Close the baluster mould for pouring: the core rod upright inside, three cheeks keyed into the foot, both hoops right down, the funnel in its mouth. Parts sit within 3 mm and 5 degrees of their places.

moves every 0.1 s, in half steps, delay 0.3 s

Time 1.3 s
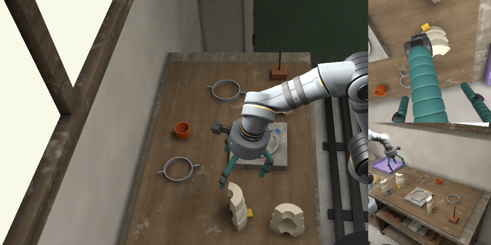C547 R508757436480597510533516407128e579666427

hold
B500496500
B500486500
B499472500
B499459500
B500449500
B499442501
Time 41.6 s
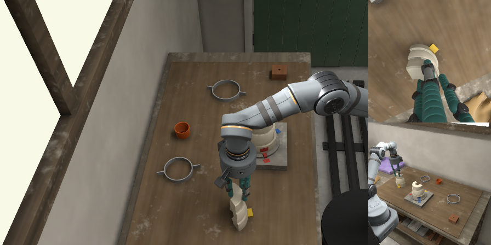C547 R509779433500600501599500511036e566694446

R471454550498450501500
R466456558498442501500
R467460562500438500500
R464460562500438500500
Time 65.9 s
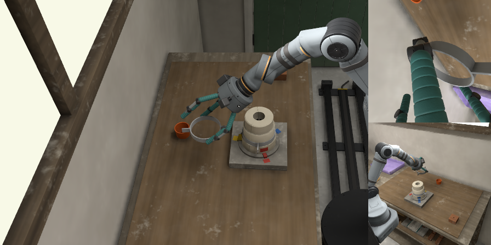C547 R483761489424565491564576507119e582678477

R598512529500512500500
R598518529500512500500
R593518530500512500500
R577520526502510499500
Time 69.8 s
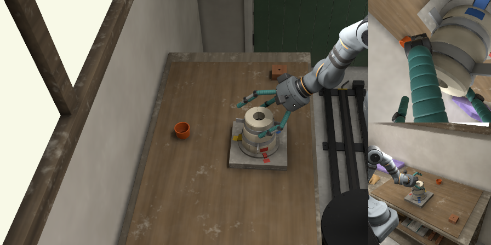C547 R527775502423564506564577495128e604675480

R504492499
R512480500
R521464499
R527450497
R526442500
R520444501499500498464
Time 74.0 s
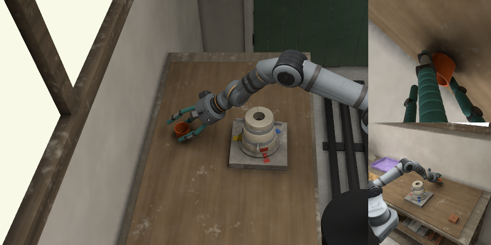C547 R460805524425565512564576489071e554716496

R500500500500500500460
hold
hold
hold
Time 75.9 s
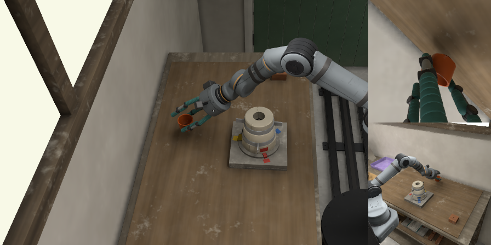C547 R466790522425565512564576490062e561702493

R573424476499496498500
R576428474499496498500
R581440474499496498500
R584456471499496498500
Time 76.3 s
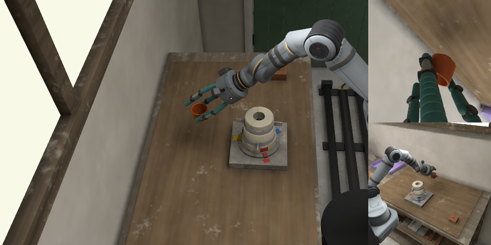C547 R481773518424564510564577491062e575685488

R592476469499496498500
R600492466499496498500
R602502467501496497500
R599508469501496497500
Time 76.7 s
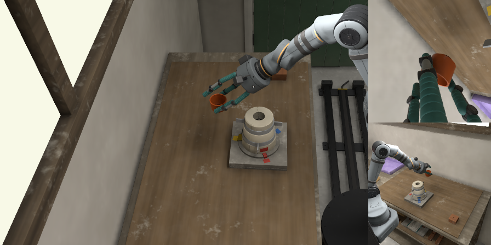C547 R499759512424564508564577492062e592672480

R581512474
R561516479499498498500
R536518489e521502499
R517514496
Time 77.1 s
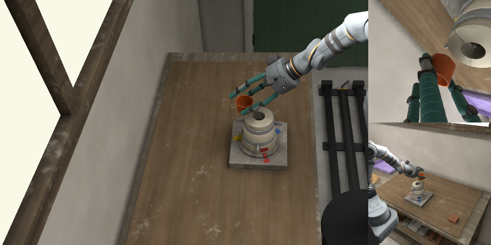C547 R521757505424564506564577494062e608667473

R506508498
hold
hold
hold
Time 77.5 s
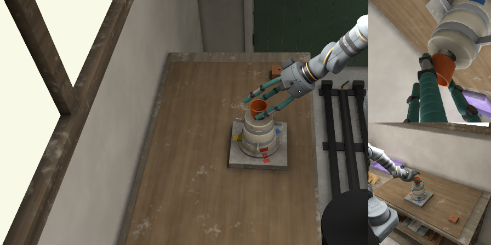C547 R530760502424564505564577494062e613667472

hold
hold
R499504503
R499506503
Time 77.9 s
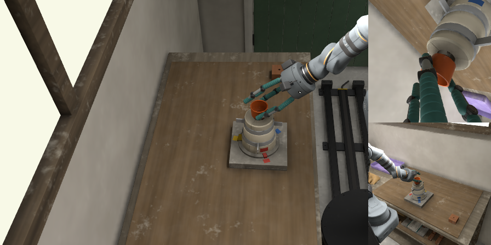C547 R530761502424565505564576494062e613667472

R499504503
R500504500
R500508500
R500512500
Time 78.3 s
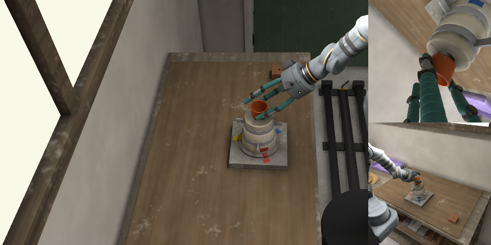C547 R530761502424565505565576494062e612667472

R500512500
R500510500
hold
hold
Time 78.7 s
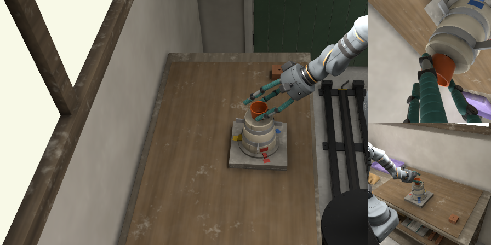C547 R529763502424565505564576494062e611668473

hold
R500500500500498500540
R500500500500498500540
R501498502500500500540
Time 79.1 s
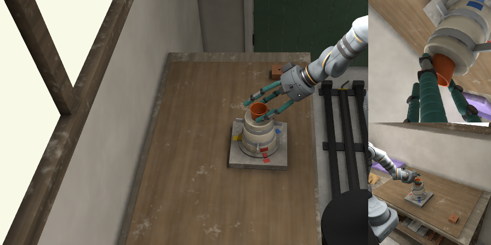C547 R529764502424565505564576494062e610668474

R500498500500500500540
R500500500500500500540
R500500500500500500540
R500494500500500500534
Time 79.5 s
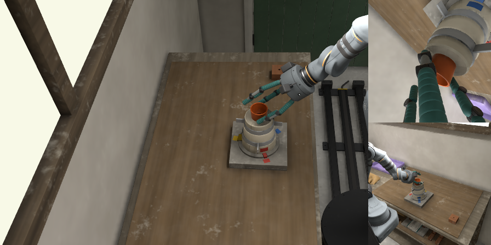C547 R530764502424565505565576495080e610668474

R502484499
R506468498
R511454498
R519436497499500496500
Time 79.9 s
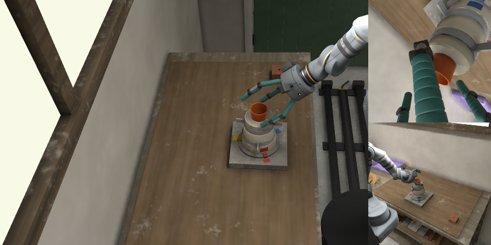C547 R530763502424565505565576495116e611668474

R528424496499500491500
R534422497500500488500
R535430499498500487500
R528450499500500488500
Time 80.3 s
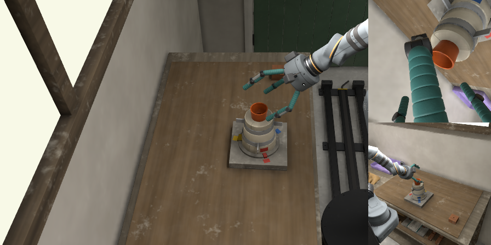C547 R533751502425566505566575495127e618665467

R517470501500500493500
R507486500
hold
hold
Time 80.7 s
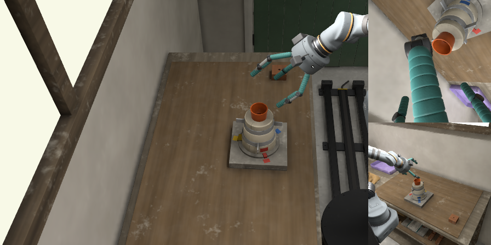C547 R539738501430572505571570495128e626664456

hold
hold
hold
hold
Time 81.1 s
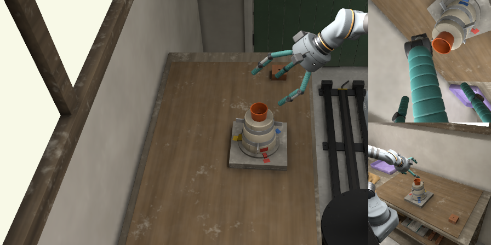C547 R540737501431572505572569495127e627664455

hold
hold
hold
hold
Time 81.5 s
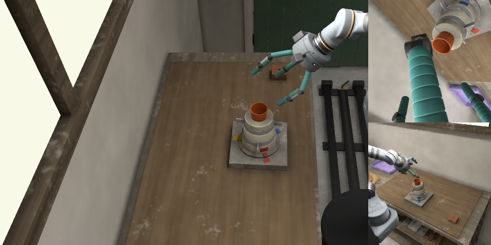C547 R540737501431572505572569495128e627664455

hold
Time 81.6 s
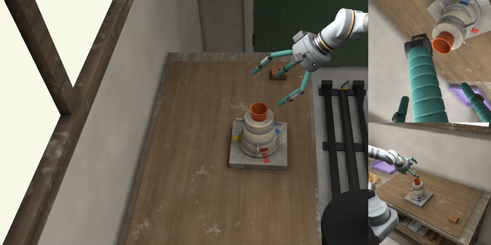C547 R540737501431572505572569495128e627664455

hold
hold
hold
hold
R500500500499500498500
done
